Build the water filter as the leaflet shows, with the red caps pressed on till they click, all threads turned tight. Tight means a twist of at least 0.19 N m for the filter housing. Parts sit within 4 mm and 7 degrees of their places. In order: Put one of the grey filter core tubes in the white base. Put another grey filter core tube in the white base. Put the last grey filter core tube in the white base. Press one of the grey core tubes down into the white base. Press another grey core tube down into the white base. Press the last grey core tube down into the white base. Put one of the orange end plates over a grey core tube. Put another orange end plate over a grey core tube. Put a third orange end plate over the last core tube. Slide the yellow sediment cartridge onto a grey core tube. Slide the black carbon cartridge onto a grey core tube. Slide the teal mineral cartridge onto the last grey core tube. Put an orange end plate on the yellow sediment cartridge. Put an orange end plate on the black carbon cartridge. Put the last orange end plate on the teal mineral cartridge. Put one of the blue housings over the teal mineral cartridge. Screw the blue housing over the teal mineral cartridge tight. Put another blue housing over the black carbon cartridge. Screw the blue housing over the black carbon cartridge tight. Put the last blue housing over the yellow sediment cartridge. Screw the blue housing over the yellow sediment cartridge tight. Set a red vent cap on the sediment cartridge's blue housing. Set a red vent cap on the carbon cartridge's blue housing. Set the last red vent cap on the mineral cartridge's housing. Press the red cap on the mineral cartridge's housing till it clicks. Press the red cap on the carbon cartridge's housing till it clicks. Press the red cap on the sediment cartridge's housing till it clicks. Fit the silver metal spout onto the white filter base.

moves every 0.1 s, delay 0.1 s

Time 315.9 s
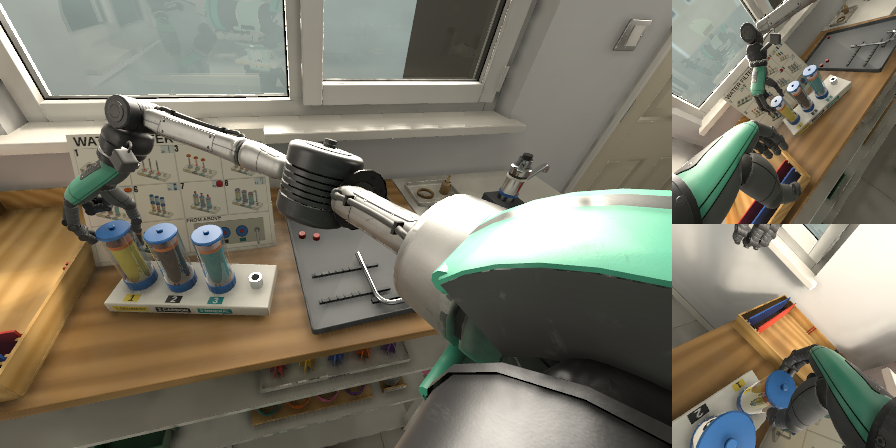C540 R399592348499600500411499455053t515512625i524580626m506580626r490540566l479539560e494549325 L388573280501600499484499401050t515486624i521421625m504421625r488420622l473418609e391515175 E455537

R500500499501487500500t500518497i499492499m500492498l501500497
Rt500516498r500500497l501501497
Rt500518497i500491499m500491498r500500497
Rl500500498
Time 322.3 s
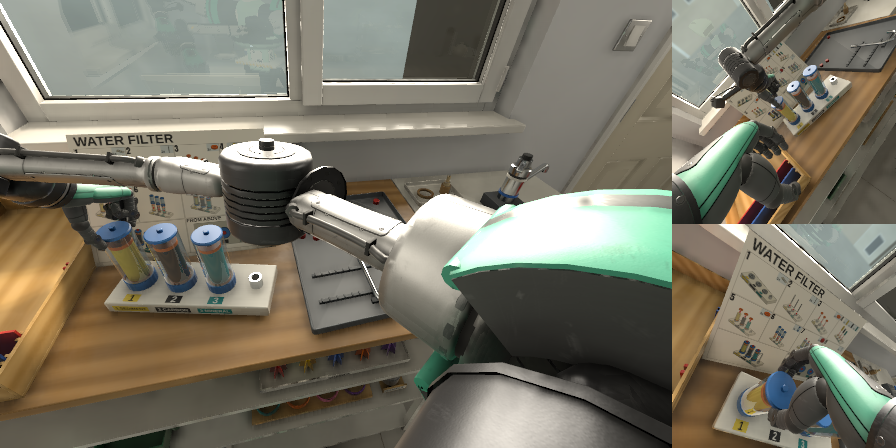C540 R399593348499600501519499598052t513512624i524579626m506578625r490542557l478541551e482545314 L388573280500600499484499401050t515486624i521421625m504421625r488420622l473418609e391515175 E455537

R501500499500498499500t501499500i500503500m500503500e501496503
R502500500500480499500t501497500i500505500m500504500r500500501l501500501e523499530
R503500500499471500500m500504500r500499504
R502500500499463500500l501499505
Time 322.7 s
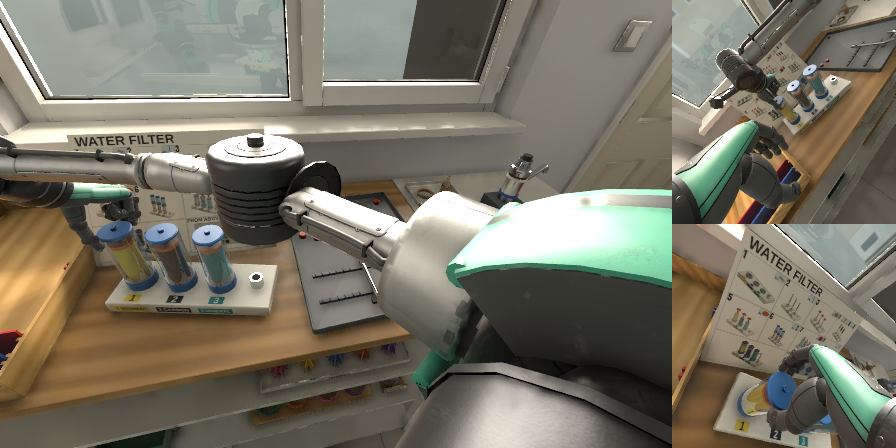C540 R399593348500600501513499599059t514510624i524583626m506583625r490541558l478541552e481543312 L388573280501600499484499401050t515486624i521421625m504421625r488420622l473418609e391515175 E455537

R501499500500455500500m500501500r500501505l500499504
R500499499500451500500r500500505
R500500499499450500500r500500504l500500502
R500500500499449500500
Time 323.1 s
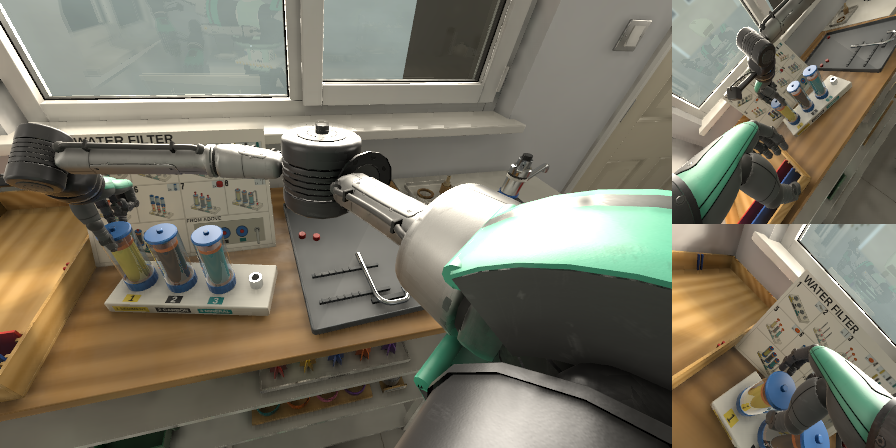C540 R399593348500600501452499588061t515509624i524585626m506585625r490541564l478540556e496545326 L388573280501600499484499401050t515486624i521421625m504421625r488420622l473418609e391515175 E455537

R500499501499449500500r500500501l500500502
R500499500500450501500r500500501
R500499500500451501500e509504504
R499499500499452501500t500501500l501500501
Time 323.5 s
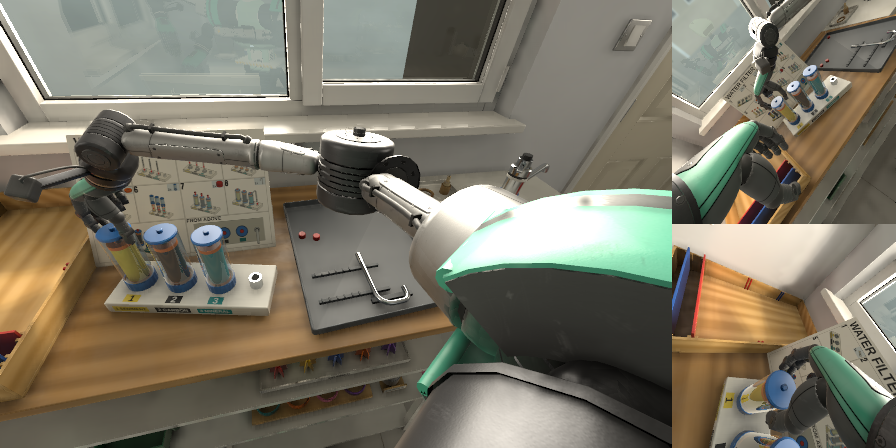C540 R399593347500600501406499535062t515508624i524585626m506585625r490540566l478540558e506548332 L388573280501600499484499401050t515486624i521421625m504421625r488420622l473418609e391515175 E455537

R499498501499452501500t500502500i499499500m500499500l501499501
R499499500499456501500t500506500i499495500m500495500
R499500500500462500500
R499500500500467500500t500505500i500495500m500495500
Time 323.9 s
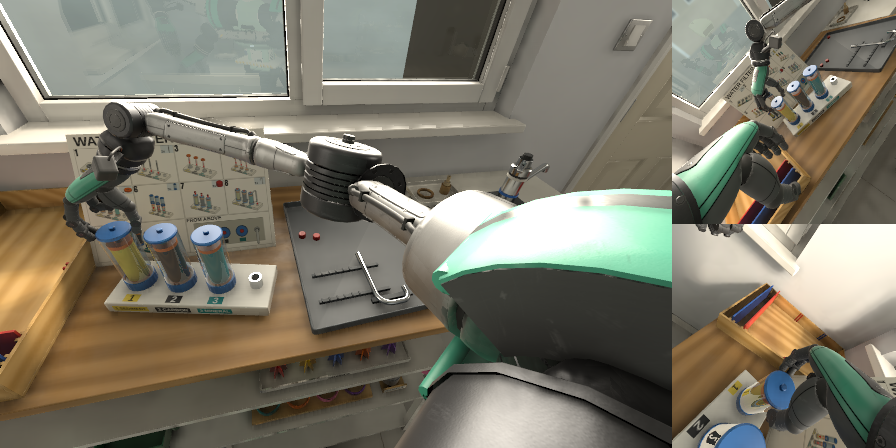C540 R399592348499600501404499472055t515512624i523582626m506582625r490540566l479539559e502549329 L388573280501600499484499401050t515486624i521421625m504421625r488420622l473418609e391515175 E455537

Rt500499500i501500500m500495500
R500499499500505500500t500503500i500499500m500499500
R501500500501524500500t500512499i500496499m500497499r500500498l500501498
R502500500500534500500t501518498i499492499m500494498r500500497e535504521
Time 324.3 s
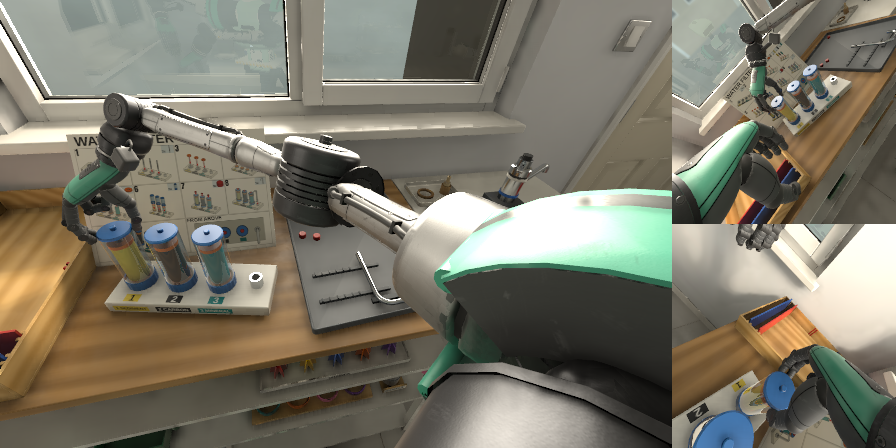C540 R399592348500600501408500460053t514512624i524580626m506579625r490540566l479539559e495548325 L388573280501600499484499401050t515486624i521421625m504421625r488420622l473418609e391515175 E455537

R501500500500540500500t502518498i499492499m500493498l501500497
R500500499500545500500t503518498i499490499m500491498r500500497l501500498
R500500499500548500500i499489499r500500497l501500498
R500500499500549501500r500500497l500500498
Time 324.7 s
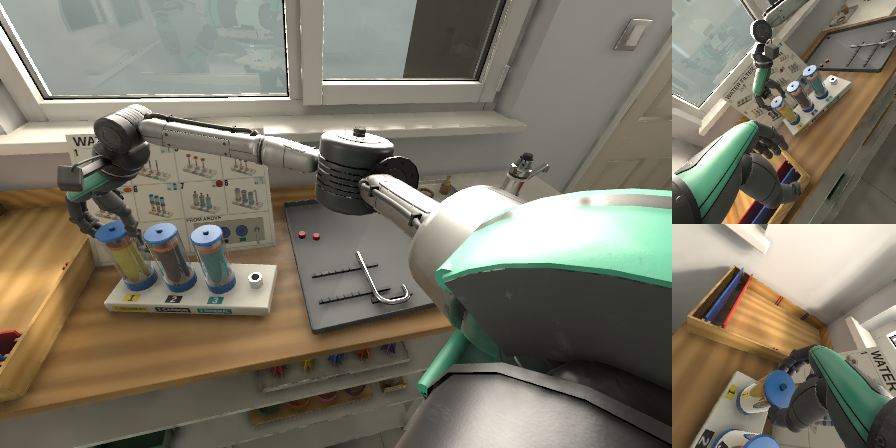C540 R399592348500600501401500517049t514515624i524579625m506578625r490540562l479540556e506548332 L388573280501600499484499401050t515486624i521421625m504421625r488420622l473418609e391515175 E455537

R500500499500550501500i499490499r500500497l500500498
R499500499500551500500e480491490
R499500499500551500500r500501497l500501498
R499500500500552500500
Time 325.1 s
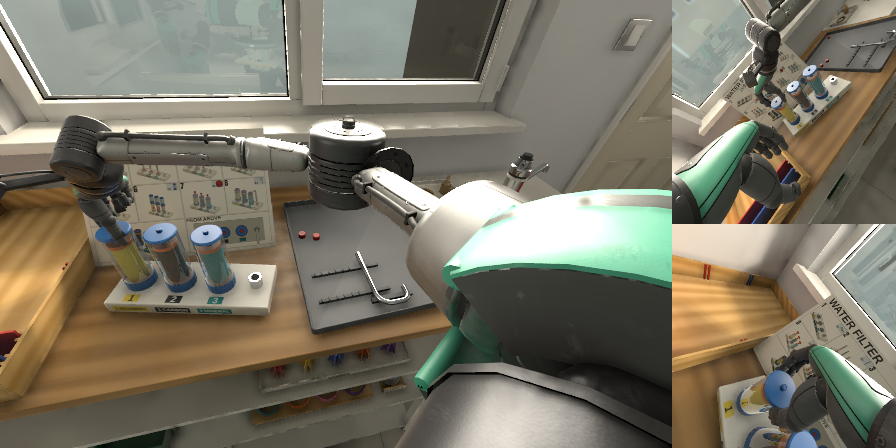C540 R399592348499600500435499576049t512514624i524578625m507578625r491540559l479540554e503545331 L388573280500600499484499401050t515486624i521421625m504421625r488420622l473418609e390515175 E455537

R499500500500552500500t507518497l500501498
R500500500500549499500t507513499i499494499m499494499
R500500500500492500500t504504500i499499500m500498500l500500501e507500505
Rt505499501i500502500m500501500r500500501
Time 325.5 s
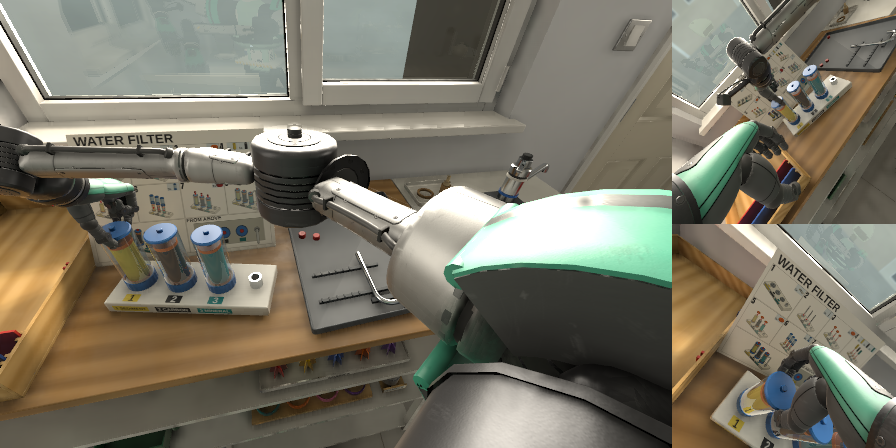C540 R399593348499600501493499600048t504515623i525577625m506578625r491541557l479541552e489545321 L388573280500600499484499401050t515486624i521421625m504421625r488420622l473418609e391515175 E455537

Rt505499501i500503500m501502500
Rt500499500i500503500m500503500
Rt500498500i500503500m500503500
Rt501496500i500505500m500505500r500499502l500499501
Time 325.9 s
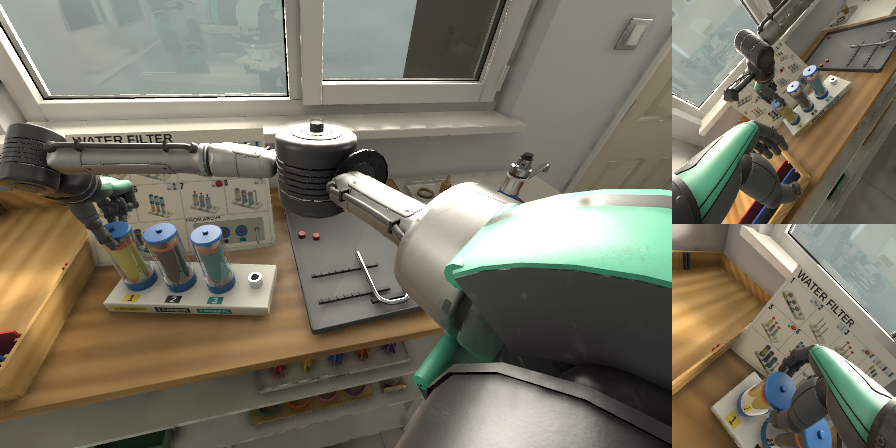C540 R399592348498600500467499594054t510511624i524581625m507580625r491541558l478541553e494544325 L388573280501600499484499401050t515486624i521421625m504421625r488420622l473418609e391515175 E455537

Rt503497500r500500503l501498503
R502499501500503500500t505505500i499495500m499495500r499500507l501499506
R501499501500509500500t504505500i499495500m499495500
R500499500500515500500t502505500i500495500m500495500l500500503
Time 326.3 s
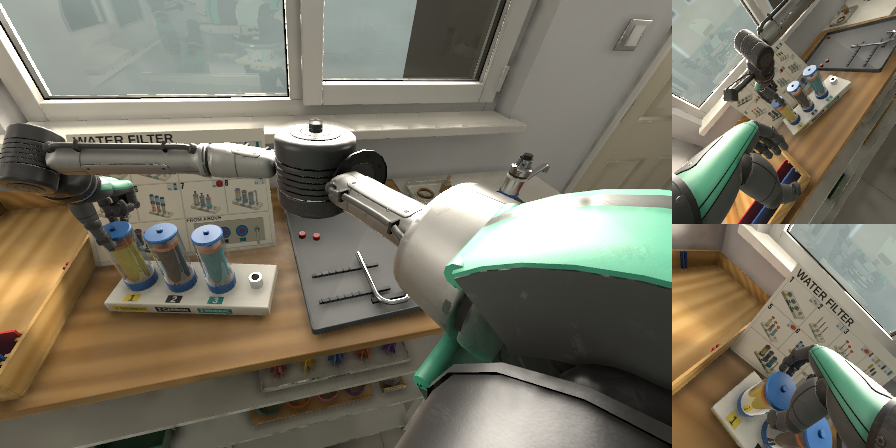C540 R399592348498600500470499595055t514511624i524581625m506581625r490540564l479539558e494544325 L388573280501600499484499401050t515486624i521421625m504421625r488420622l473418609e391515175 E455537

R499500499500518500500t501501500i500499500m501500500
R499500499500516500500t502507500i500498500m500498500
R500500500500510500500t502514499i499495500m500495499r500500497l500500498
Rt502518498i499492499m499491498l501500497
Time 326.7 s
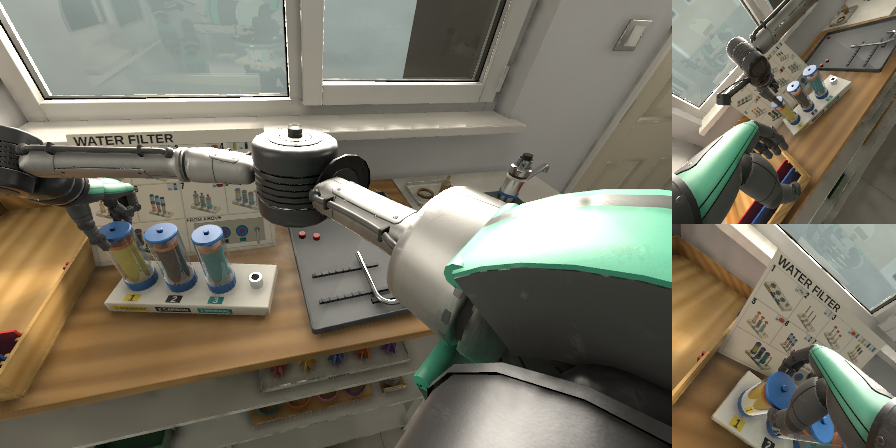C540 R399592348498600500492500600051t514513624i524578625m507580625r490541566l479539559e489544321 L388573280501600499484499401050t515486624i521421625m504421625r488420622l473418609e391515175 E455537

Rr500500497
Rt503518498i499491499m499489498r500500497l501501497
Rt502518497
Rm500490498r500500497l500500498
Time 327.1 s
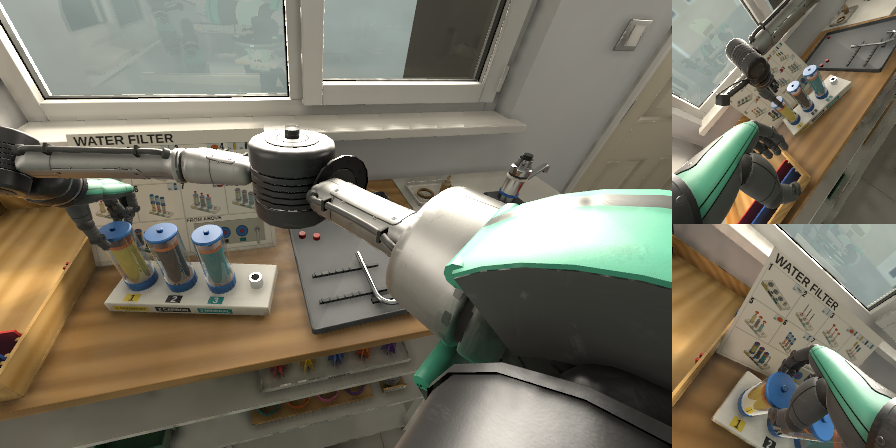C540 R399592348498600500493499600049t513513624i524577625m506578625r490541561l479540556e488544320 L388573280501600499484499401050t515486624i521421625m504421625r488420622l473418609e391515175 E455537

R500500500500502500500t502519497r500501497l500500498
R500499500500508500500
R501499500500511500500r500501497l500501498
hold
